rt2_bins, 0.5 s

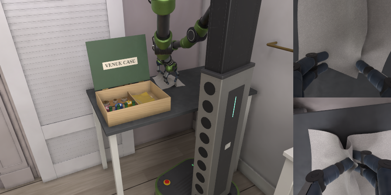R 631 -228 40, -1 0 -100, -23 -97 0, 0, tips 0 11 138, 12 21 145, -12 20 145. L 475 -191 37, 0 0 -100, -24 -97 0, 49, tips 0 34 145, 12 -32 146, -12 -33 147. Base. Camera -668 861 715, 72 -51 -46, -60 -80 -4

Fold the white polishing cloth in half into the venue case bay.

0 128 129 140 128 128 128 255 128 128 128 128 128 128 128 128 128 128 128 128 128 128 128 154 128 128 128 128 128 128 128 128 128 128 128 128
